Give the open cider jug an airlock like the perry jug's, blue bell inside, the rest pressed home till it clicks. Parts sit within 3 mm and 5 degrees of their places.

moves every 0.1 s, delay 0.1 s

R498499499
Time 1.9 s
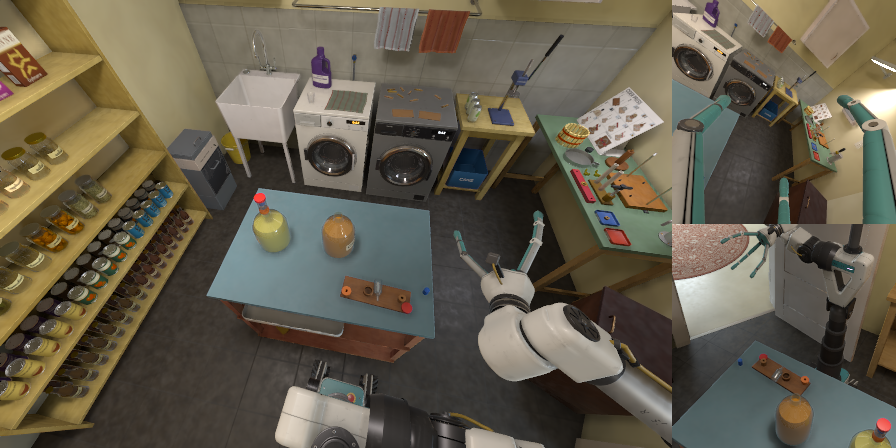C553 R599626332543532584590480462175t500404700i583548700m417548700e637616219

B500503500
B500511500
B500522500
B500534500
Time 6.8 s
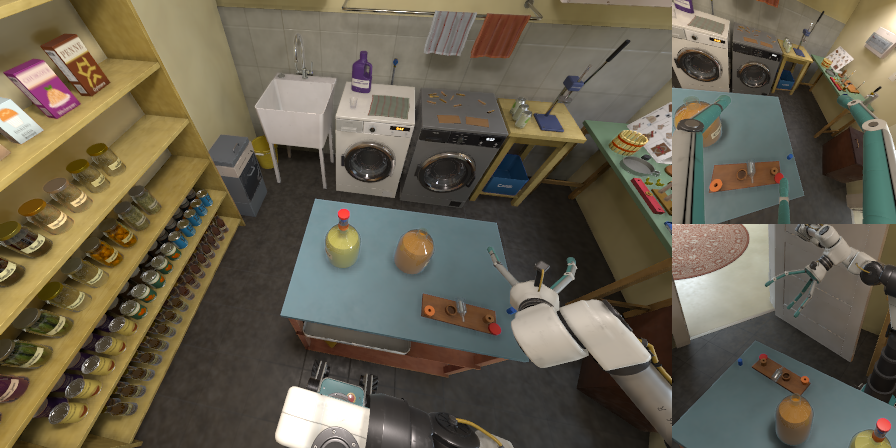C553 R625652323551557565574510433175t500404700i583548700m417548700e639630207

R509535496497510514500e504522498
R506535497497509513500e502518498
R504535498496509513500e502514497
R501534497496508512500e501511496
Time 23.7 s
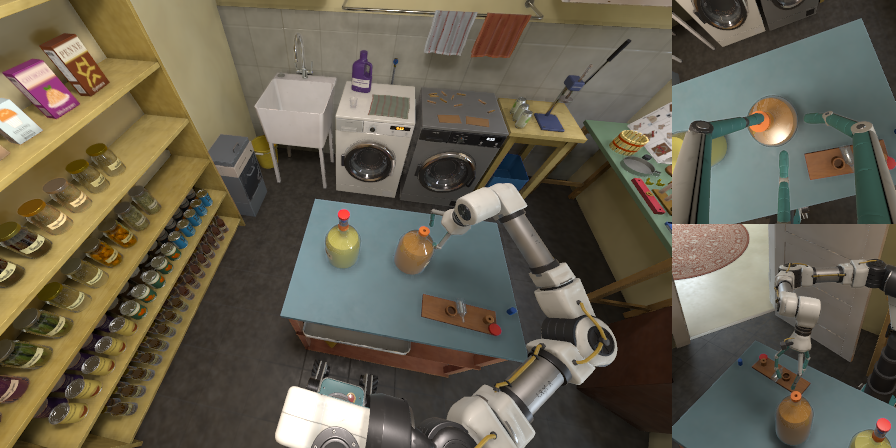C553 R595691379507593535552527419069t500459700i535521699m465520700e633648280

R515502477519514500500
R515501477519514500500
R514502477519514499500
R514502477518515499500
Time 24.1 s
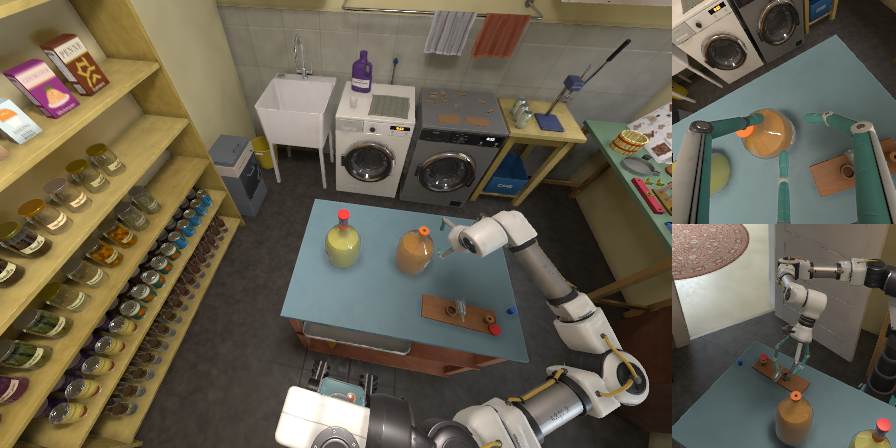C553 R602691373515583553538545419069t500459700i535521699m465520700e640651264

R514504477517515499500
R516508475516516501500
R517514473515518502500
R518522471511519505500
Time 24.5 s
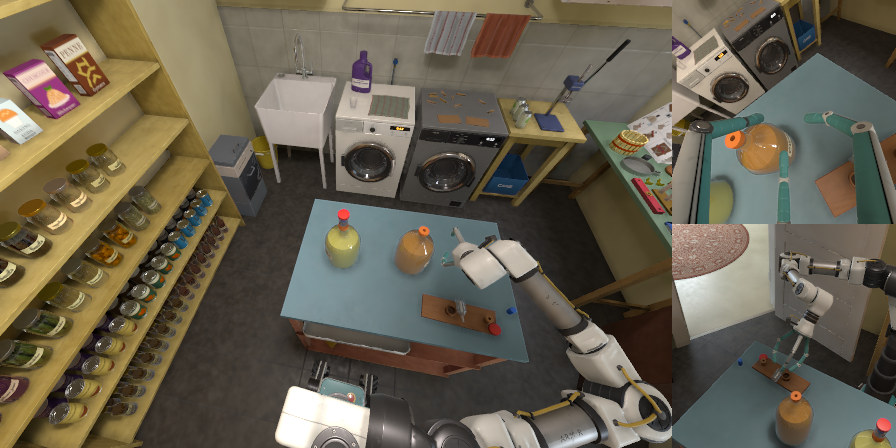C553 R608692366526571566524561424069t500459700i535521699m465520700e644653250

R519529470507520507500
R519535470502520510500
R518540470497520512500
R516542472494518514500
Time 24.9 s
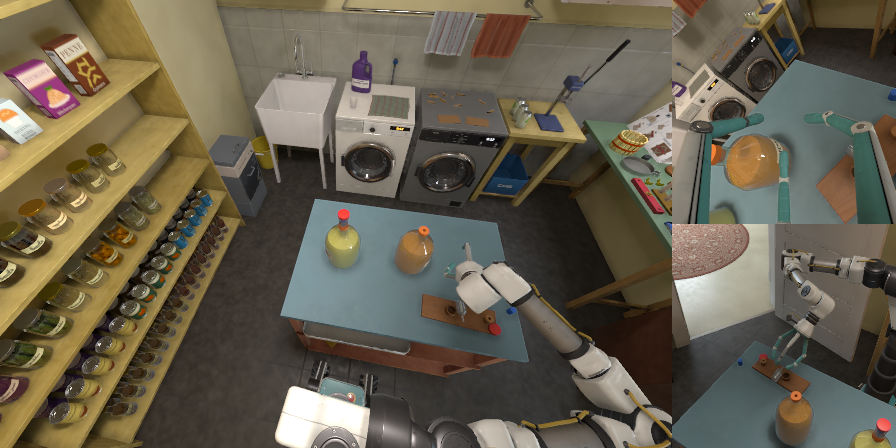C553 R615701357536566566502570428069t500459700i535521699m465520700e645655241

R515544473491517514500
R515544475490515515500
R515545475489515515500
R515544475489515516500
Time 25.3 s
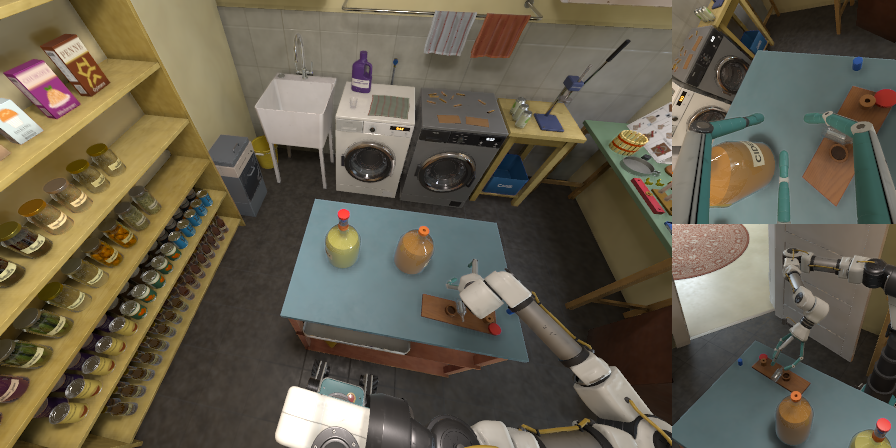C553 R622719345536579550473560425069t500459700i535521699m465520700e645657235

R514544475490514515500
R513539478491513514500
R511534481492511512500
R508524486494509509500
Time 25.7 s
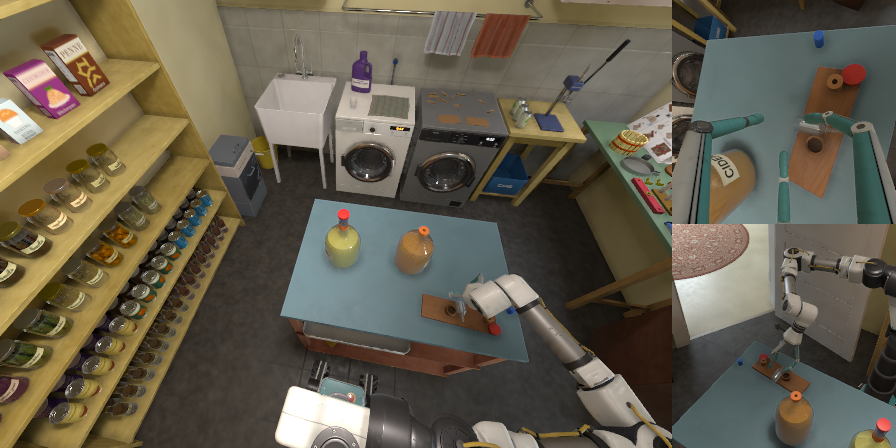C553 R626733337529588537454546424069t500459700i535521699m465520700e645658232

R505516490496506506500
R502508494
R500503497499501501500
hold
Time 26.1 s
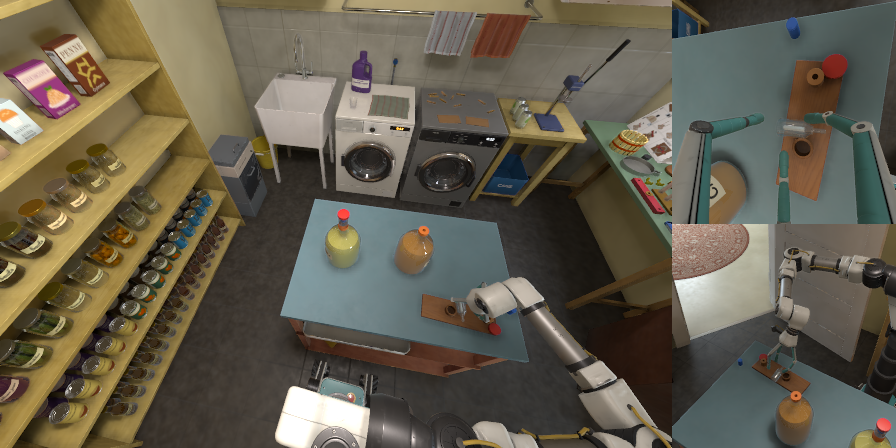C553 R628740333524593529444538426069t500459700i535521699m465520700e645659231

hold
hold
hold
hold
R499499500499500501500t500503500i497498500m503498500
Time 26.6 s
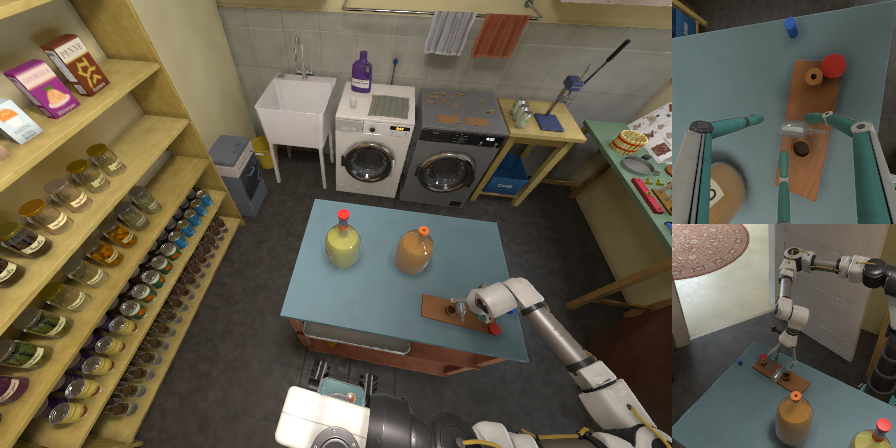C553 R628741333524593529444537426069t500459700i535521699m465520700e645659231

R499500500498500502500t500511498i487492498m513493498
R500502501495500504500t500503500i497498500m504498500
R500505502492500506500t500498500i502501500m498501500
R502507504489500508500t500495501i507504501e500502518
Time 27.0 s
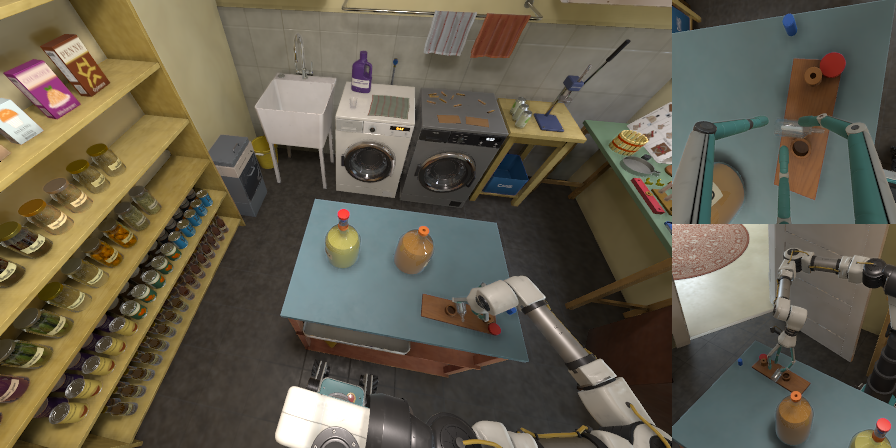C553 R628741333521594526443533425054t500465699i528516699m472516699e645659232

R503509504487500510500e499504522
R503510505486500511500
R503510504486500511500
R501511504488500510500
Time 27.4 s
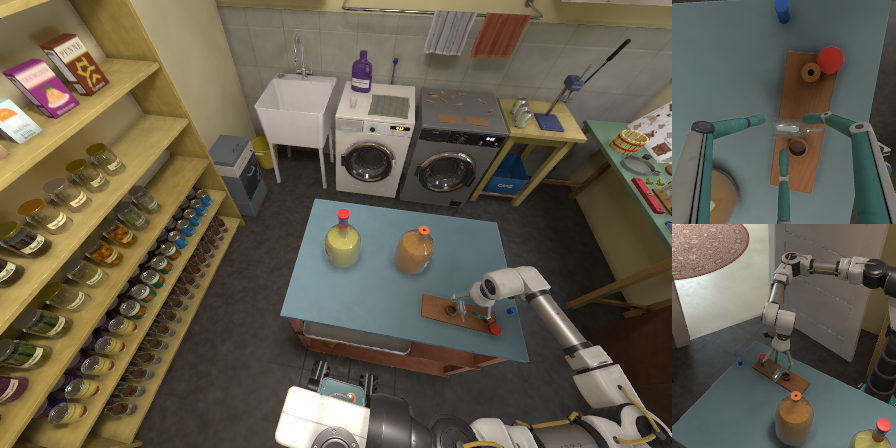C553 R629745334509599511440514421064t500461700i534519699m467519699e644660239

R500511503491500508500
R500513501
R500514499497501502500
R499513499
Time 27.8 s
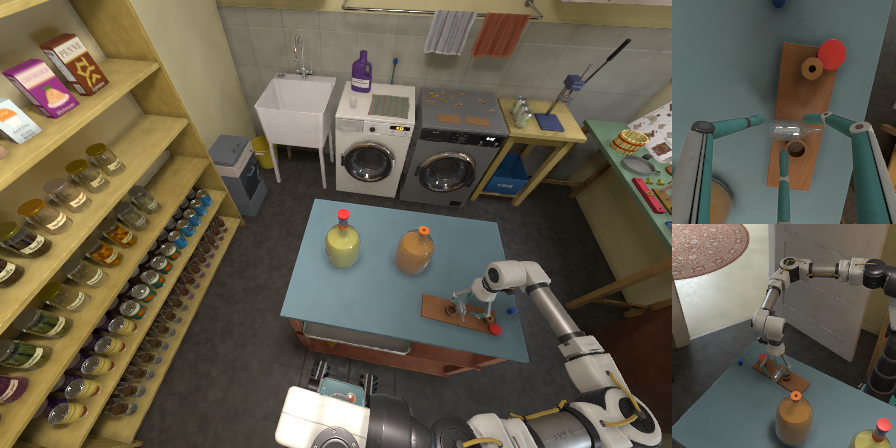C553 R629749334500600501439501421064t500461700i534519699m467519699e643663246

R499511499
hold
R498503499
hold
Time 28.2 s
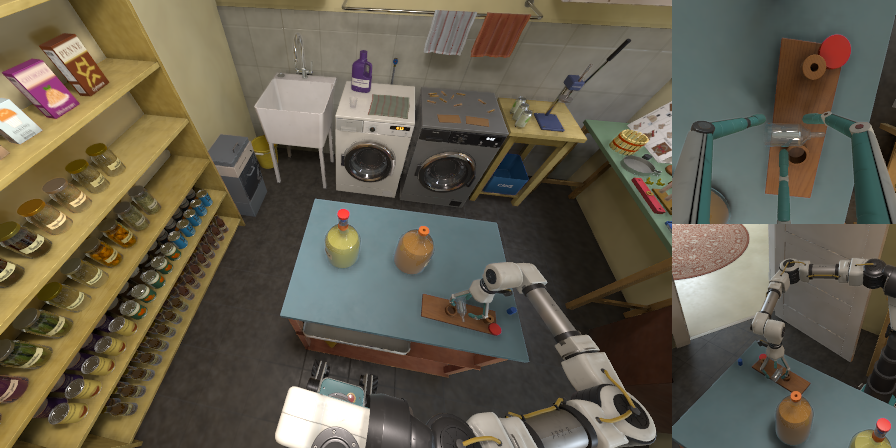C553 R629753334500600500438500421064t500461700i534519699m467519699e643665247

Rm500501500
hold
Rm499502501
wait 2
R499499499t500506500i496497500m505499500
R500499499500499500500t500511500i491495500m505498500
R500500499t500505500
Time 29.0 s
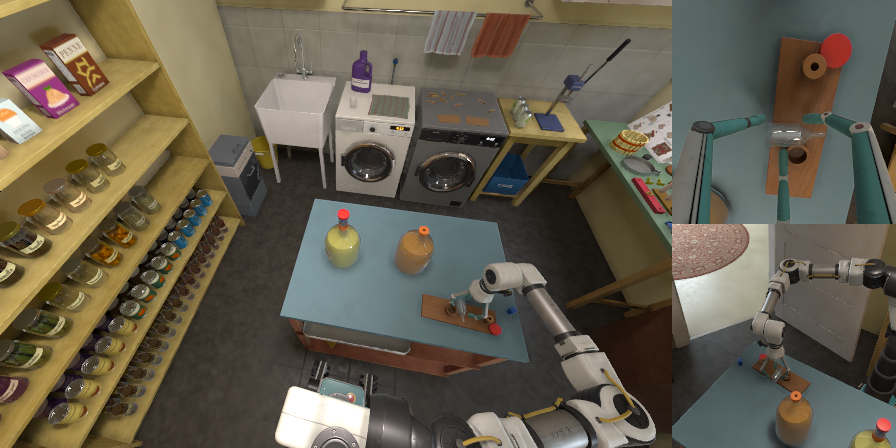C553 R629753334500600500438500421063t500462700i533519699m467518700e643665247

Rt500505500i496498500m505498500
R499500500t500501500m501500500
Rt500506499i495497499m506497499
Rt500509498i490494498m511494497
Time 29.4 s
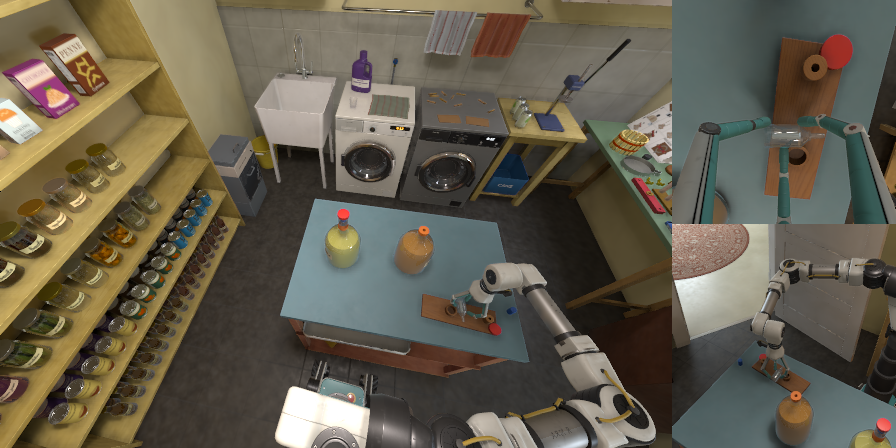C553 R629754334500600500439500421049t500470700i526515699m472516700e643665247

Rt500511497i486492496m515491496
hold
Rt500510498i488495497m515491496
R499494499
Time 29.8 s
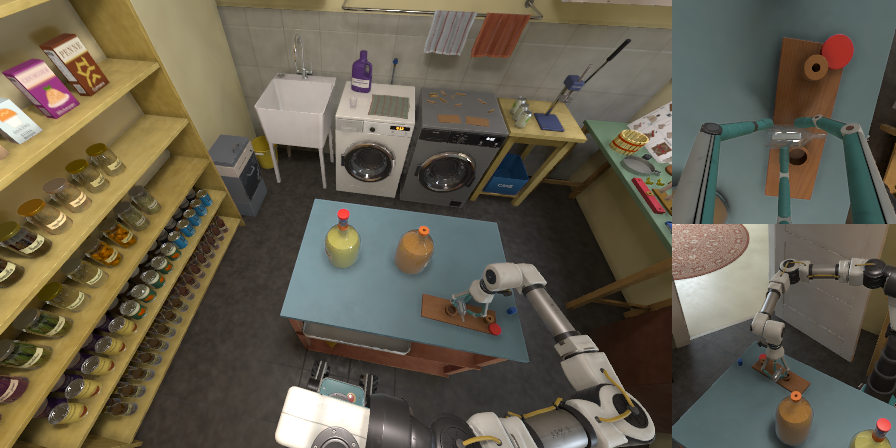C553 R629754334500600500439500421042t500474698i522511698m473516699e643665248

R499488499i490496497
R498475499t500507498i492497498m513492497
R498465499501500500500t500504499i494498499m509493498
R495456501504499501500t500503500i497500500m507494499
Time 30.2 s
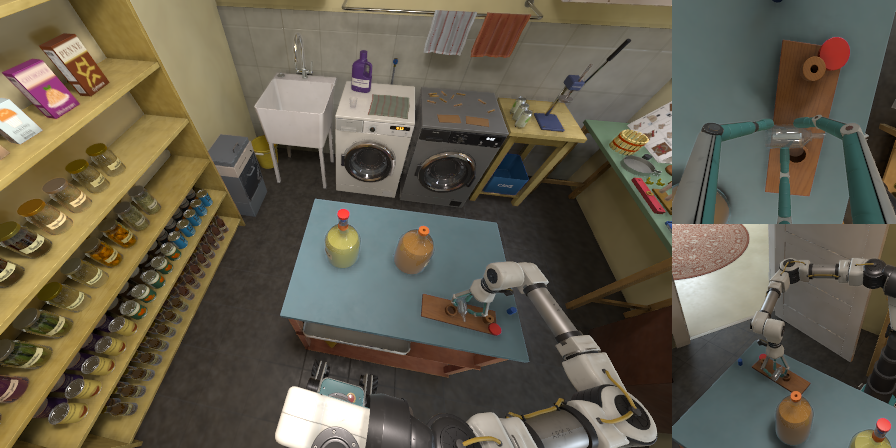C553 R629751334500600500439500421041t500475699i522511698m473517699e643664247

R493452504507497503500t500502500m506495499
R488453507511494505500t500502500i498500500
R484455510516492506500t500502500i499501500m505496499
R481458512518490507500t500501500m504497499
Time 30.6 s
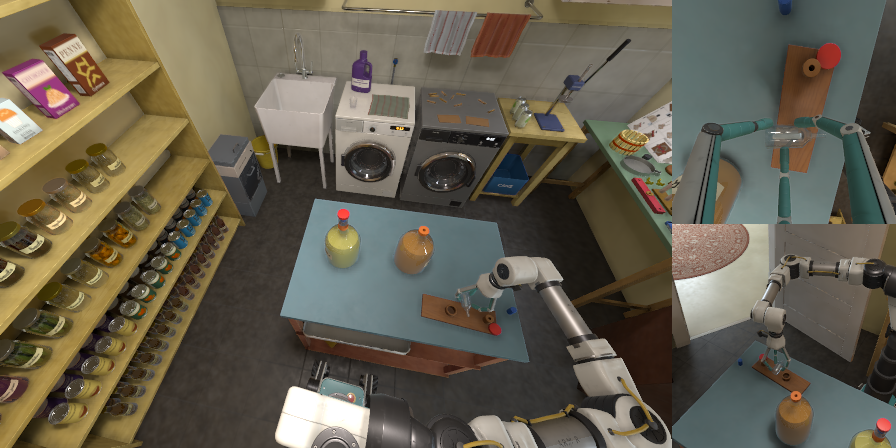C553 R626734336496600509442505418043t500474699i523512699m473517700e644660241

R481459512520490508500i500501500
R481459513520490508500t500501500m503497499
R481460513520490508500i500502500
R481459514520490508500
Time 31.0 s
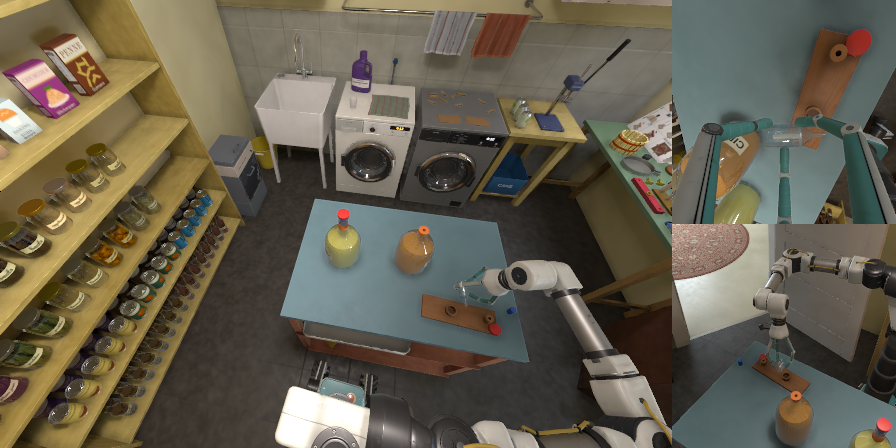C553 R620722341487595527450518415044t500473700i524512699m473517700e645657234

R482460514520490508500m502498500
R482461515521490508500t500500499i500501500
R482464516521490508500
R483466517520490508500
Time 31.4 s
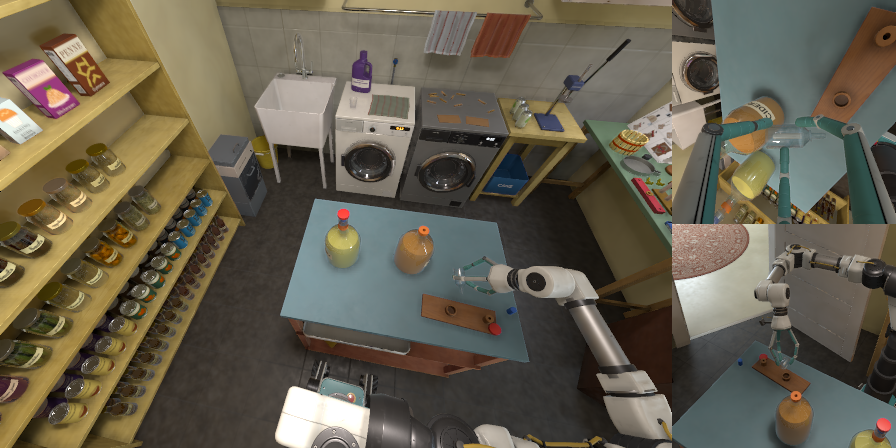C553 R614708348475585546458533416045t500473699i524513699m472517700e645655227

R483467519520490508500t500504499i496498499m507495498
R484470520520490508500t500509498i490495497m513492496
R484472522521490508500t500511498i487494497m516490496
R485474523521490508500
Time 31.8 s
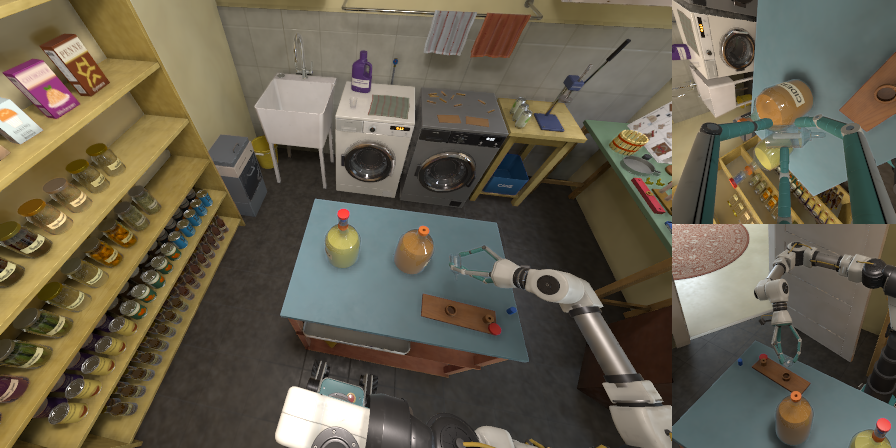C553 R607695356459567562465551422041t500475698i522511698m473517699e644655223

R485475524520490508500t500506499i492498498m512491497
R486477526520490508500t500503500i495500499m509493498
R487478527520490507500t500502500i497501500m507494499
R487480528521491507500t500501500i498502500m506495499e500514517
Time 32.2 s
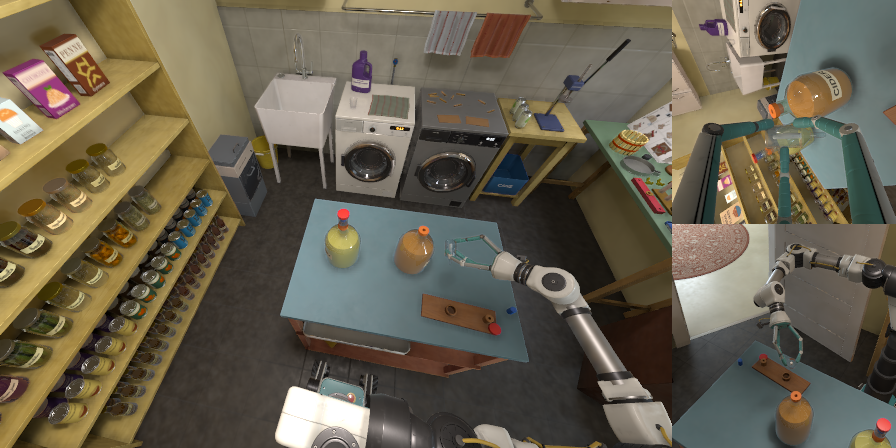C553 R602687364447550569468563430041t500475699i522510699m473517700e644657225

R487481529521491508500i499502500m505496499e500515522
R487481530521491508500t500501500i500501500m504497499e499519527
R486481530521491508500t500501500i500501500e497525530
R486480530520491507500t500500499m503497499
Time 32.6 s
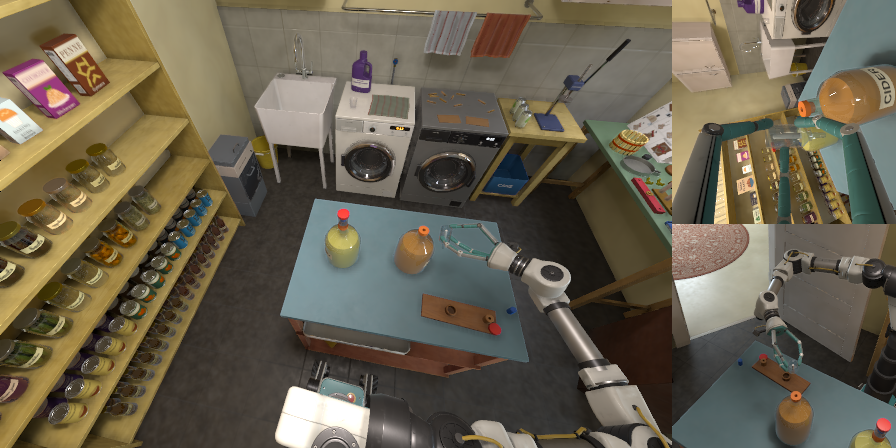C553 R597679374436528571469576442043t500474699i523512699m472517700e644662233

R486482528519491507500i500502500
R486489525517492506500t500500499
R486498522513494505500t500502500i498500499m505496498
R486509518509496503500t500506499i492497498m511493497
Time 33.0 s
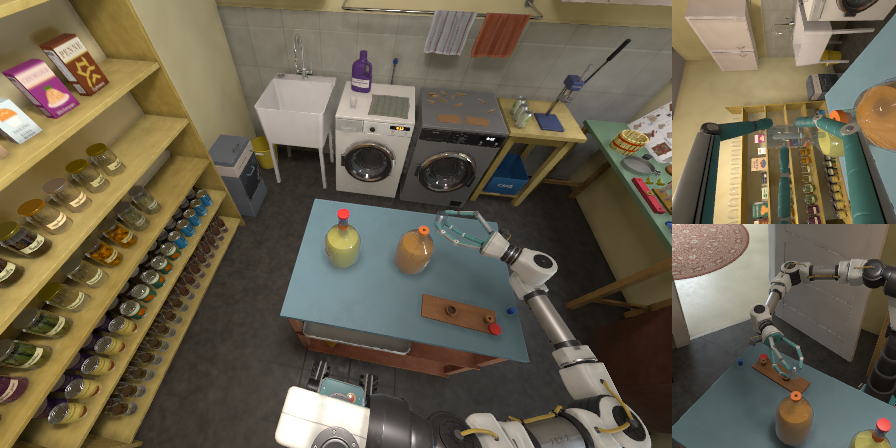C553 R592672384427507568468584457044t500474698i523512699m472517700e642671245

R486516513t500510498i488495497m515490496
R487518509502500501500
R490515505t500506499i493498498m512492497
R493509502t500503500i496500499m509494498
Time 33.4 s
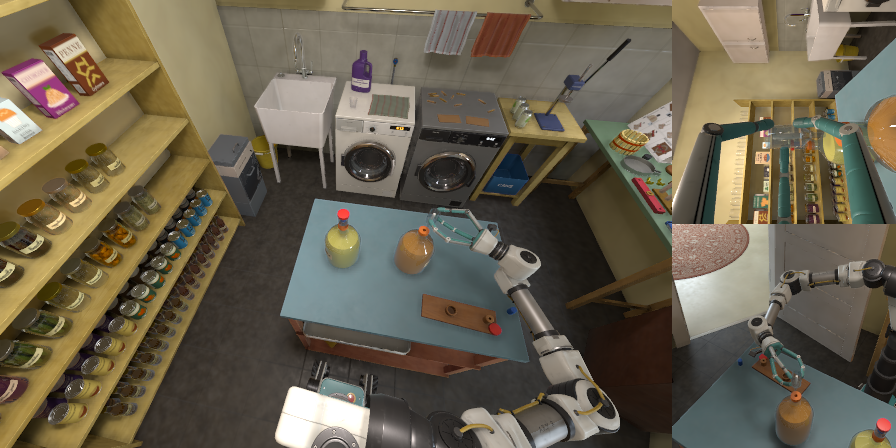C553 R588676389424500565467587462040t500476698i521510698m473516699e640678251

Rt500501500i498502500m507495499
Rt500501500i499502500m506496499
Rt500501500i499503500m505496499
Rt500501500i499502500m504496499
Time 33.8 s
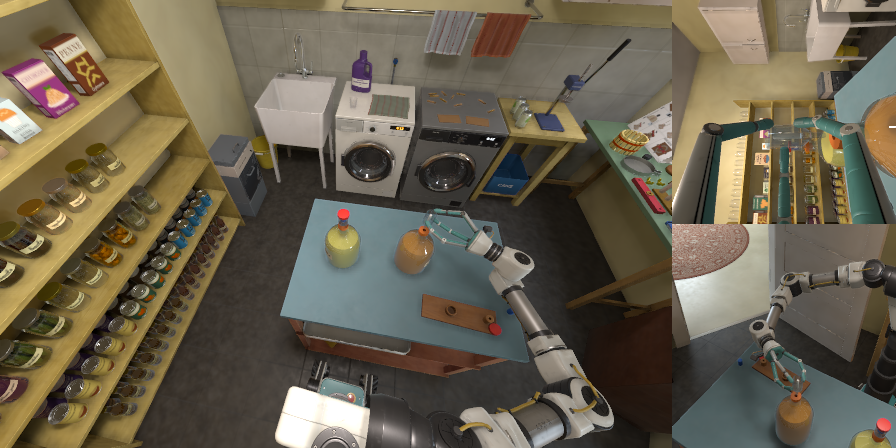C553 R587679390424499566467587462042t500475699i522511699m472517700e639680252

Rt500499500i500502500
Rm504497499
hold
Rt500501500
Rt500502500i498500500m506496499
Rt500503500i497500500
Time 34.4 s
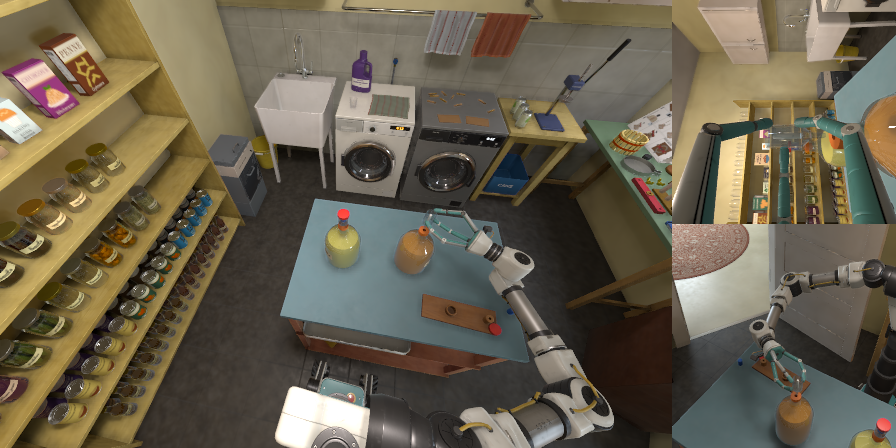C553 R587679390425499566467587462043t500474699i523512699m472517700e639680252

Ri498500500
R499499500t500501500i499501500m504497499
R499500500499500499500i500502500
R499501500t500500499
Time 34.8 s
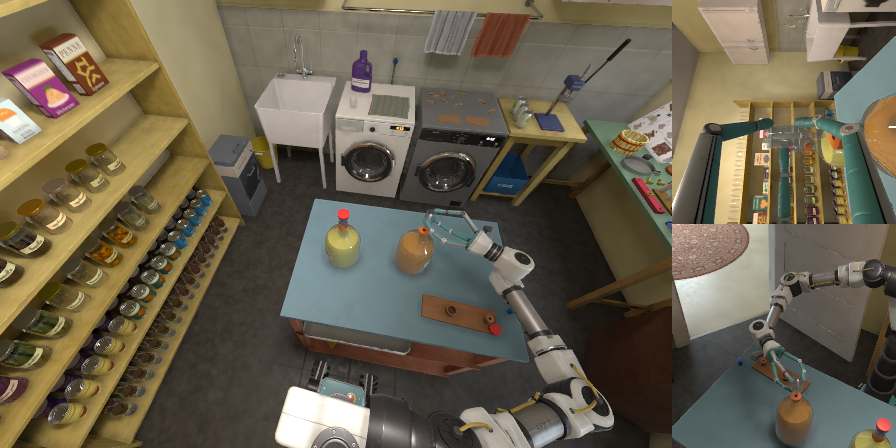C553 R587679390425500566467587462043t500475700i523511699m472517700e639680252

R499502499498500500500m503497499
R500503499498500500500i500502500
R500503499498500500500i499502500m504497499
R499503500498500499500t500504499i495499499m509494498
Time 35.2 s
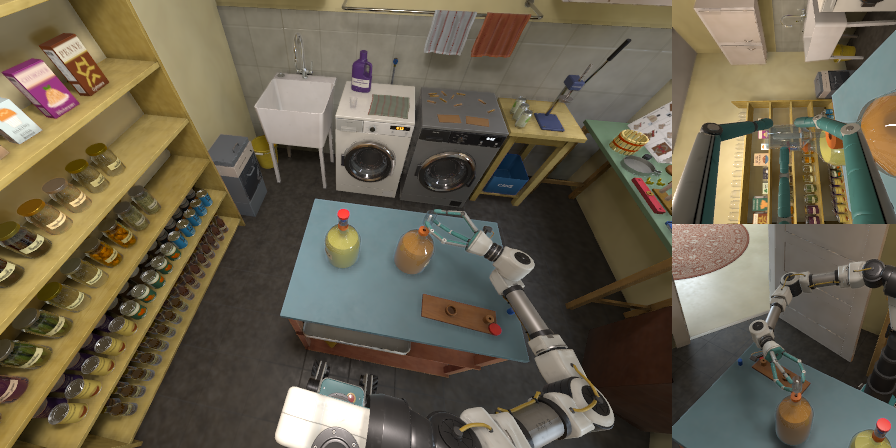C553 R588680390425501566467586461044t500474699i523512699m472517700e639680252

R499504500t500506499i492497498m511493497
R498505499t500506499i492497498m512492497
R498506499i494498499m510493498
R498506499t500502500i497500500m508495499
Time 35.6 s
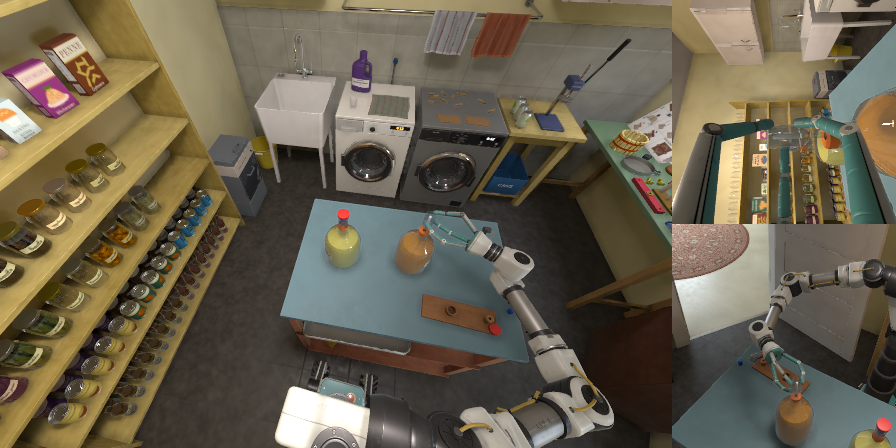C553 R588683390425503566468585459040t500476698i521510698m473517700e639680252

R499506499t500501500i498501500m506496499
R499506499t500501500i499502500m505496499
R499506499t500501500i500502500m505497499
R498505499t500500501m504497499
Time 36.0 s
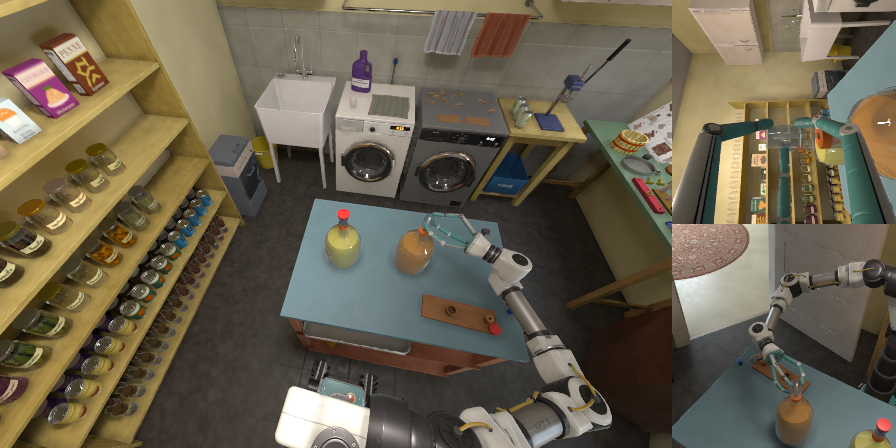C553 R588685390425503566468585459042t500475699i522511699m472517700e639681252

R498505499i500502500
R498506499i500502500
R498506499t500500499i501502500m503498499
R498505499
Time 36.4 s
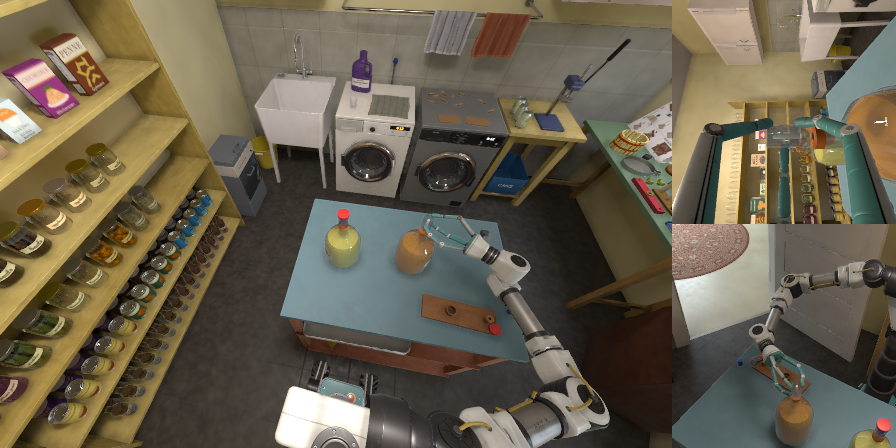C553 R588687390425503566468585459043t500474700i523512699m472517700e638682252

hold
Ri500501500m505498499
Rt500506499i495498499m510496498
Rt500510498i490495498m515493497
R498500500500500500500
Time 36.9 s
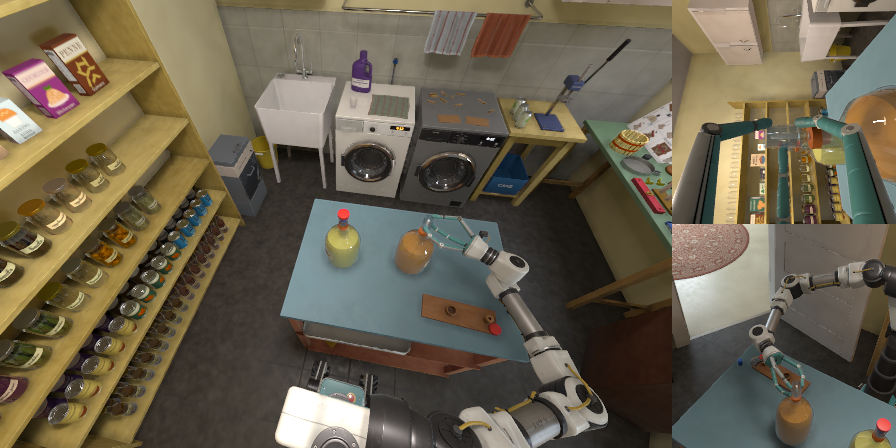C553 R588688390424502566468585459044t500473699i523512699m471515700e638682252

Rt500511497i488495497m518492496
R499500500t500523492i473487489m534482488
R499501501t500537484i457477477m551472475
R500502501t500539483i454476474m555470472
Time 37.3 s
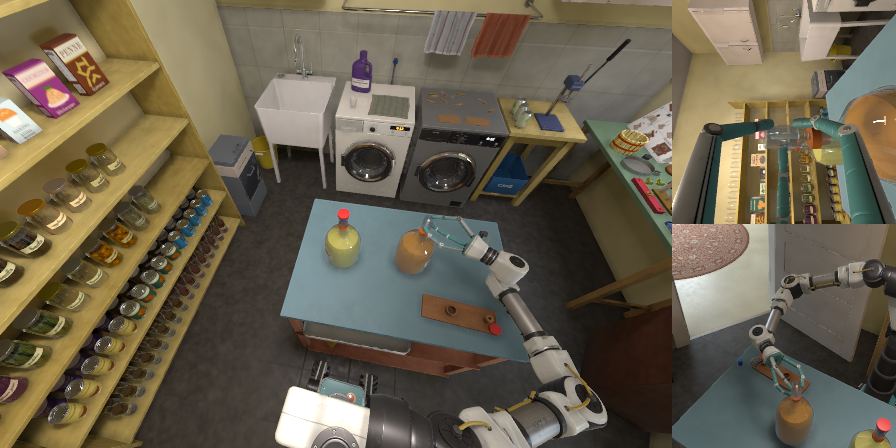C553 R588688390424502565467585459034t500479697i516505697m472515699e638683253

R500505502t500536485i460484479
R501507502t500528489i479502494m551468475
R501509502t500524491i484507498m546470479
Rt500521493i489511500m541472482
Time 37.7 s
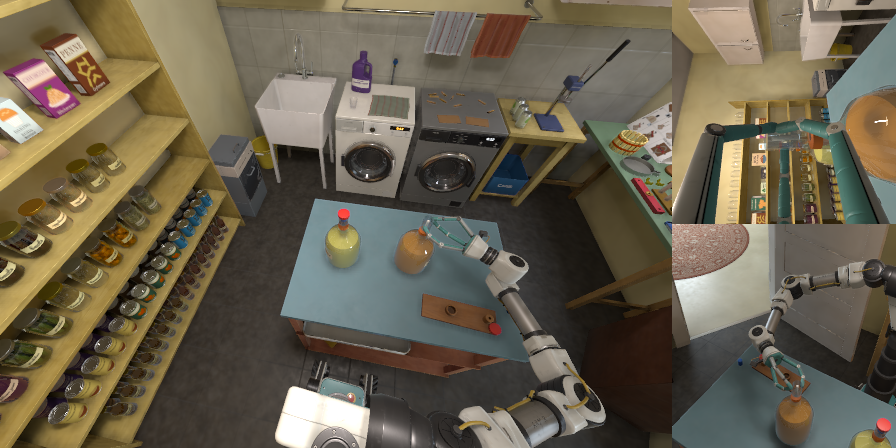C553 R588688391424502565467585459027t500484695i504490689m471516700e638683254

Rt500519494i492514502m539475484
R499507501t500517495i494516503m536477486
Rt500515496i497518504m533478488
Rt500513497i499520505m530480490
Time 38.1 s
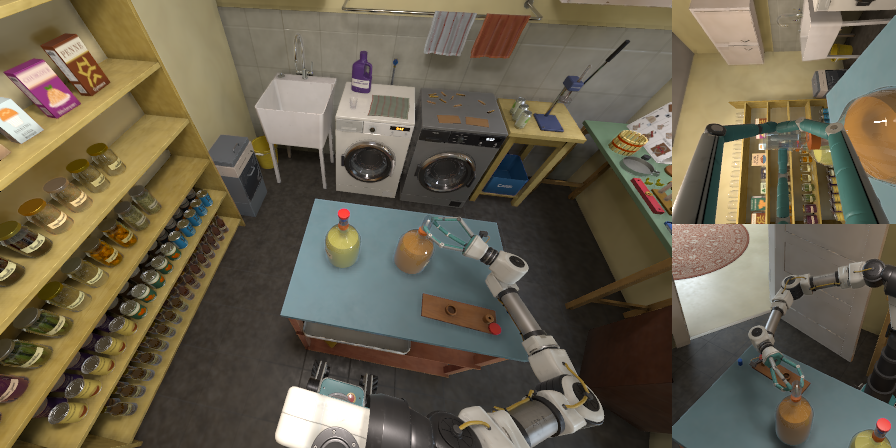C553 R589689392424501565467585460028t500483696i505491691m470515700e638683254

Rt499510497i501522505m527482491
Rt500508498i498510502m527488493
Rt500506499i499509501m524490494
R498503501t500505499i499508501m523491494
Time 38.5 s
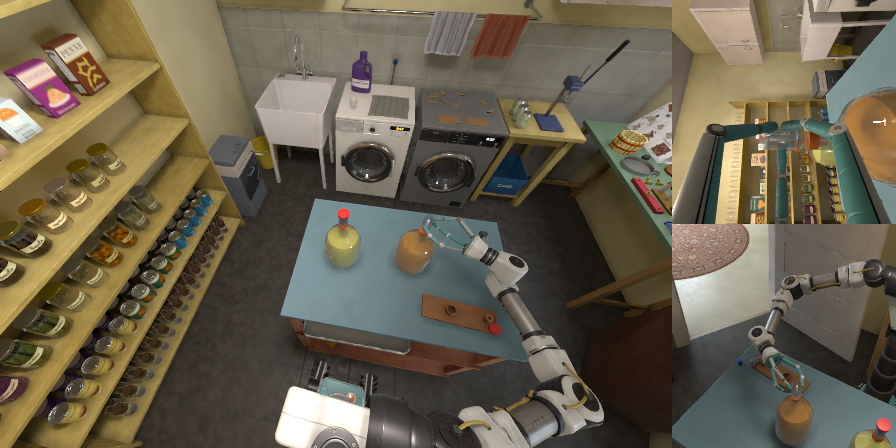C553 R589689391424501565467585460028t500482697i509496694m469514700e638684254

R498501501t500505499
R499498500i500509502m522491495
R499495500i498508501m523490494
R499494500t500507499i497506501m523489494
hold
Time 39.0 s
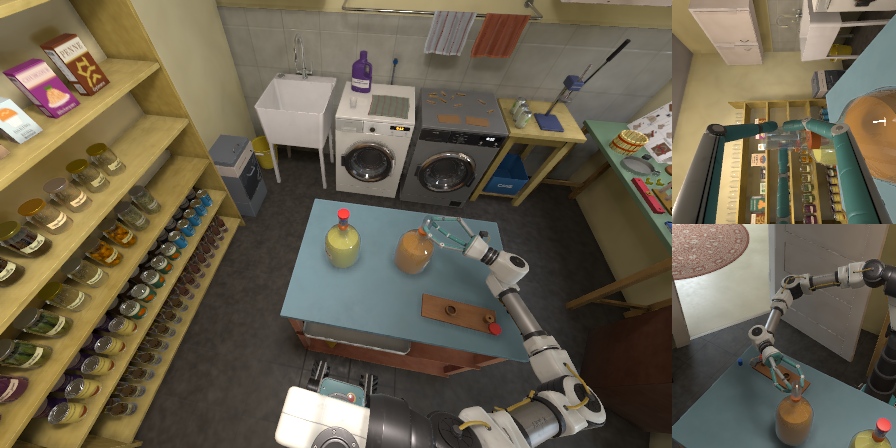C553 R588688391424502565467585459028t500483697i511499695m470516700e638683253

Rt500504498i497505500m521488494
Rt500502499i499506501m519489495
R498497500t500499500i503507502m515491496
Rt500501500i501506501m517489495
Rt500503499i497504500m520487494
Rt500504499i496503500m521487494
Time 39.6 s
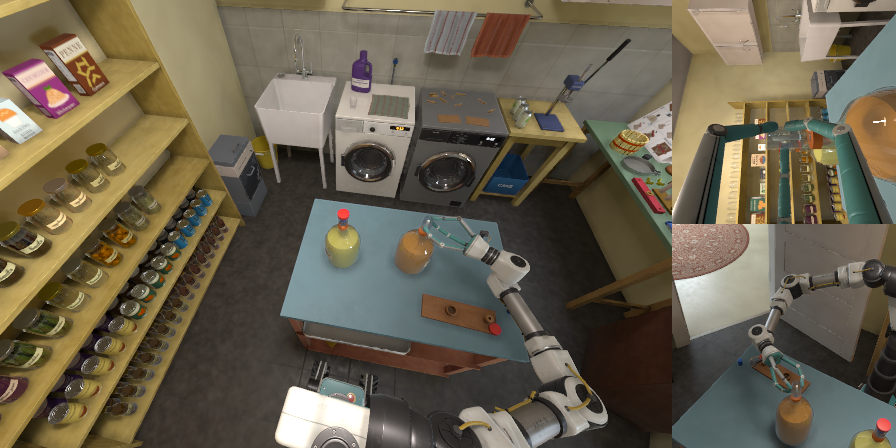C553 R588688391424502565467585459029t500484697i511501695m471518700e638682252

Rt500504499m522486494
Rt500497501i503507502m515490496
R498499500t500483502i516515504m502498498
Rt500474503i525520505m493503499
R499499500t500474502i524518503m491504499
Rt500488501i514509501m491504500
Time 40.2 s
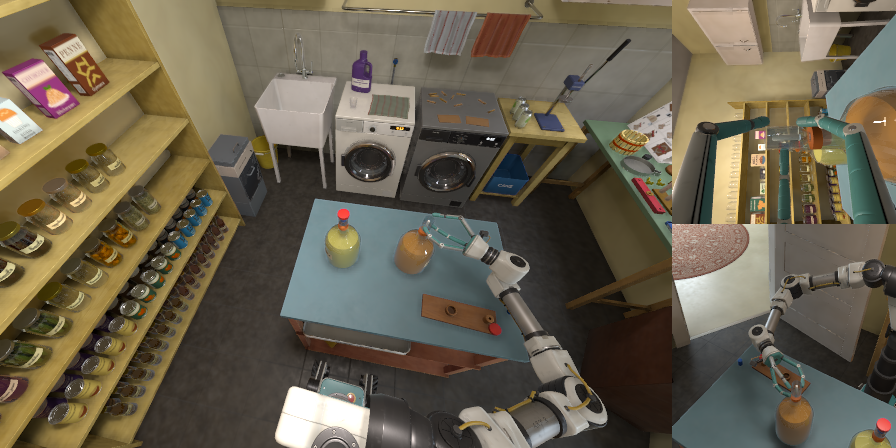C553 R588688391425502566467585459060t500463700i530517700m468519699e638683252

R500498498t500497500i504503500m496502500
R502497495m500501500
R506495492i499499500m501500500
R515494485e506489488
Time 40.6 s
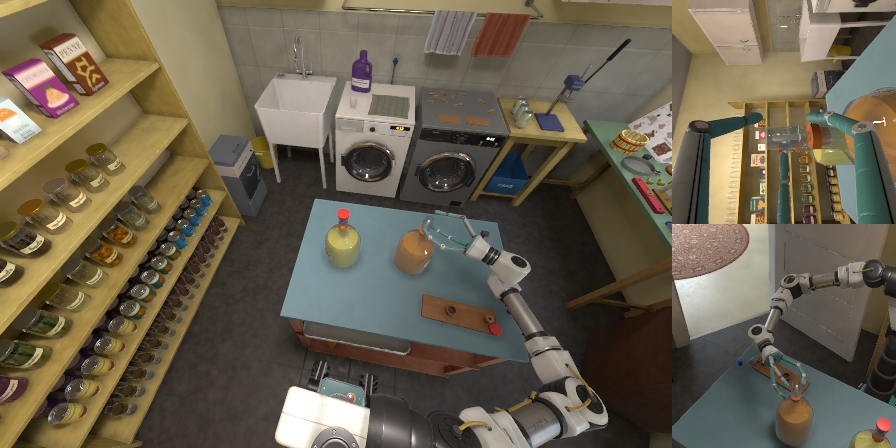C553 R589688389425502566467585459075t500456700i538522700m462522699e638682251

R523493478e507488482
R531495472499501498500e509484476
R534499469496502496500e509482472
R538505469493504492500e509476470
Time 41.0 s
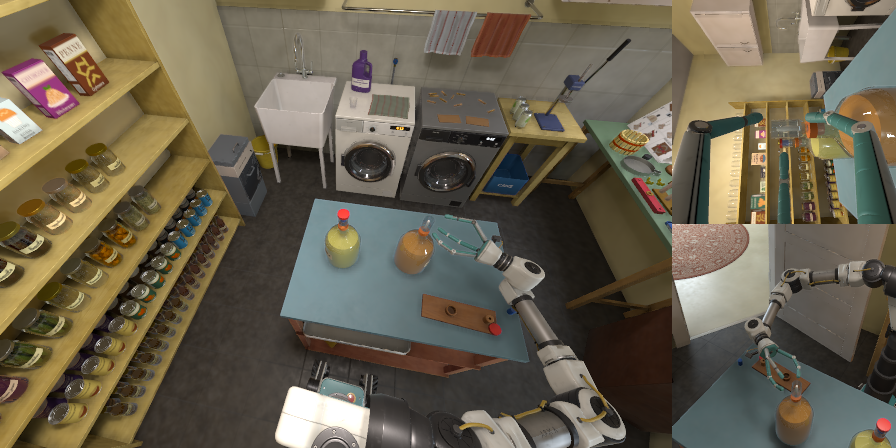C553 R597687383425504566468585459075t500456700i538522700m462522699e640678246

R541512469489506489500
R542517470486507486500
R542519471485508485500
R542519472485508485500
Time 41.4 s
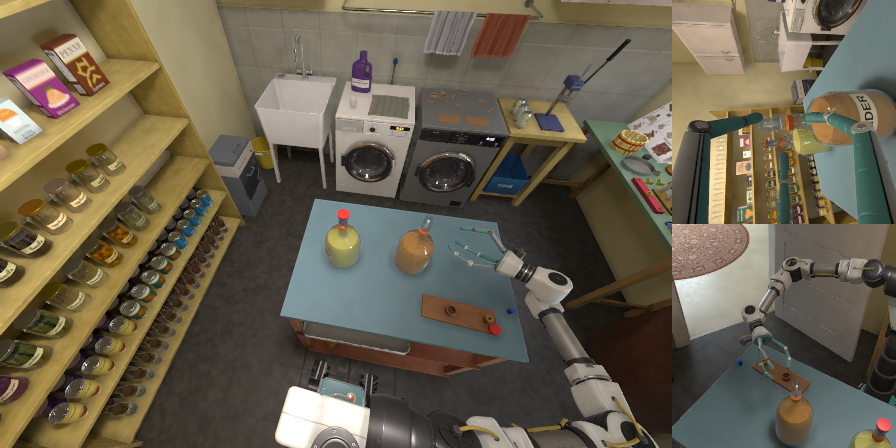C553 R612692373431521569476583450075t500456700i538522700m462522699e643670235

R541520472485509485500
R541520472485509485500
R540520472485509484500
R538520473485509484500
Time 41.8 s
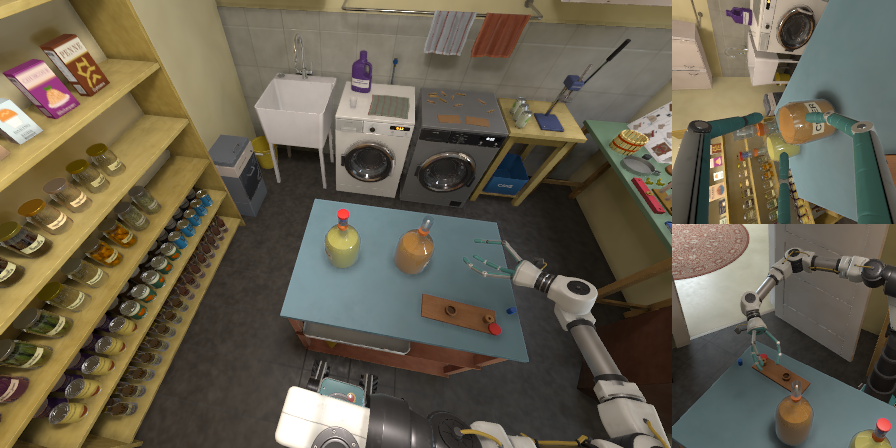C553 R627701364444544570483577438075t500456700i538522700m462522699e644662227

R537520473485509484500
R534521474486509484500
R533521475486508484500
R531521476486508483500
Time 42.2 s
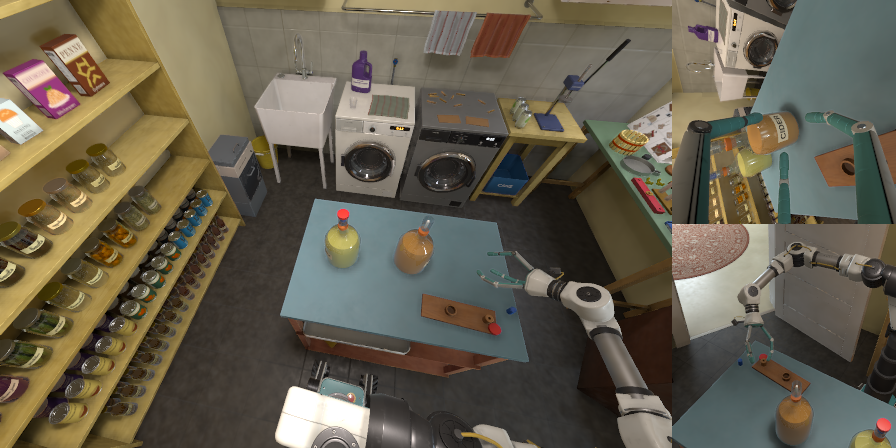C553 R641710355462565566490568427075t500456700i538522700m462522699e644657221

R530521477486509483500
R527522478487509483500
R526522478487509483500
R525522478487509483500
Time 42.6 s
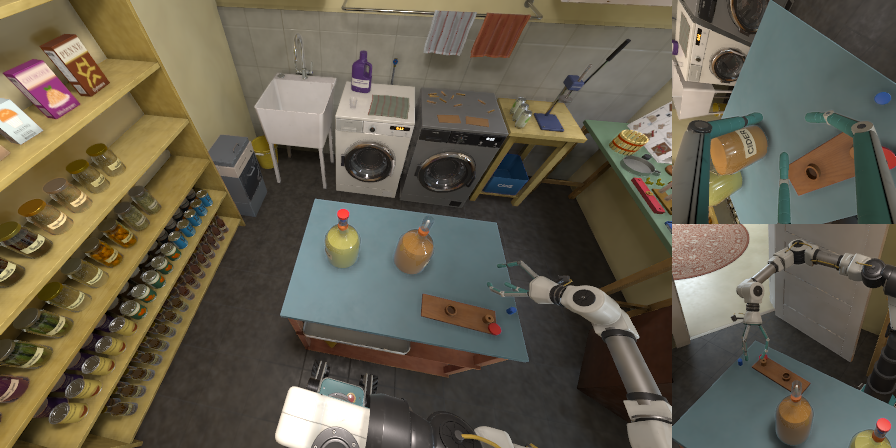C553 R654721346485581556494556417075t500456700i538522700m462522699e643654218

R524522479487510483500
R523523479487510482500
R523523480487510482500
R523523480487509482500
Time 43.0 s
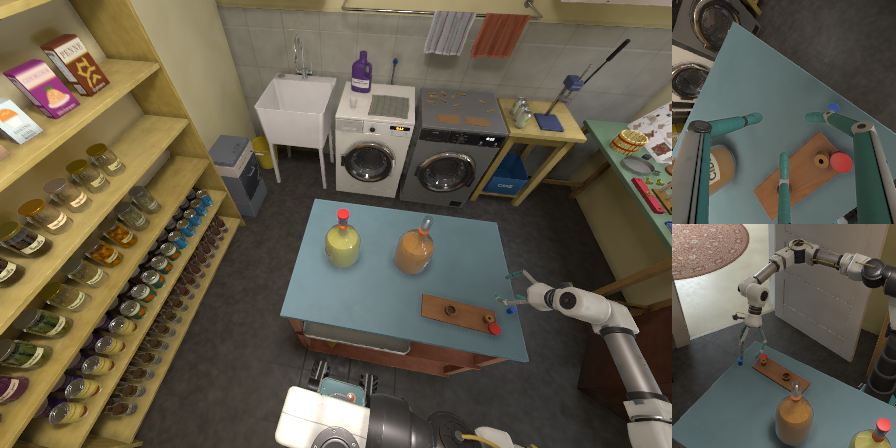C553 R663728339505589545494546411075t500456700i538522700m462522699e643654218

R523523481488509483500
R520521482489508485500
R516518485491507487500
R512512489493505490500
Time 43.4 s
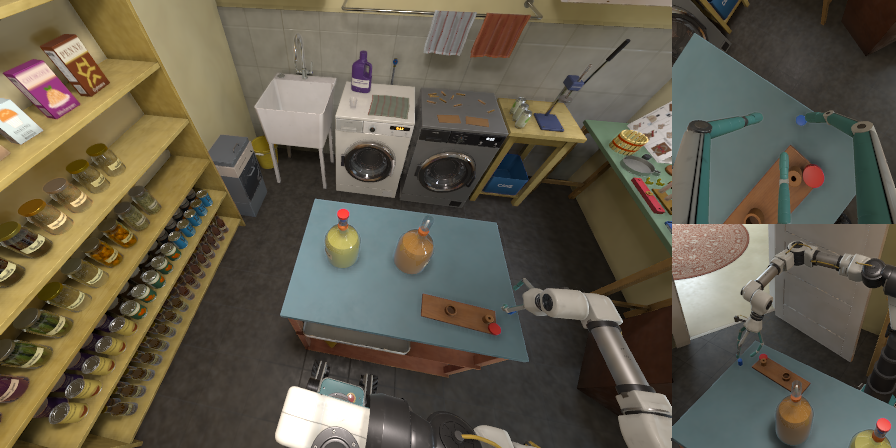C553 R672736332526591532493535406075t500456700i538522700m462522699e644655221

R508507492495504493500
hold
R500500498
hold
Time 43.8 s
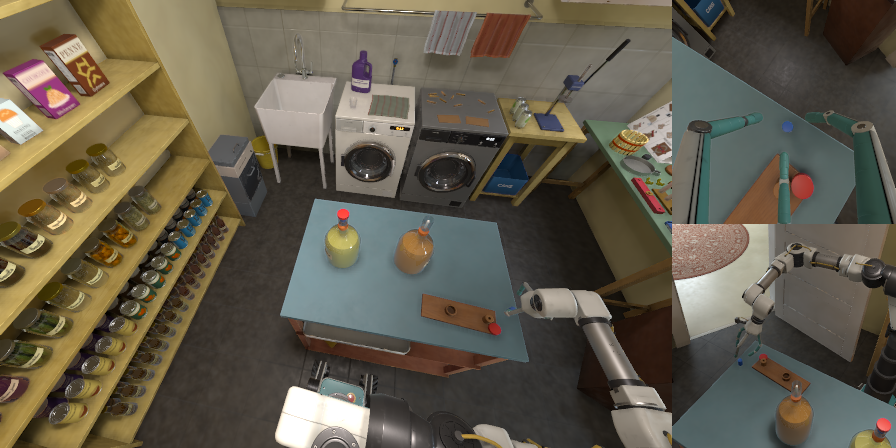C553 R676739329534591525491530405075t500456700i538522700m462522699e644657223

hold
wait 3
R499500499499500501500t500506500i495497500m505497500
R500501500498500502500t500511500i490494500m510494500
R501504501496500505500t500512500i489494500m510494500
